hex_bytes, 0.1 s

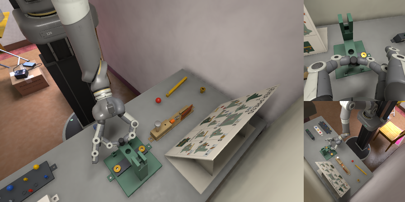R -109 543 255, 33 66 -67, -90 1 -44, 14, tips 0 -22 158, 30 97 176, 0 16 159, -30 102 174. Camera 667, 0 76 64, 100 0 0

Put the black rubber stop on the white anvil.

800800800800800800E508007E67F380080080080081B801800800800
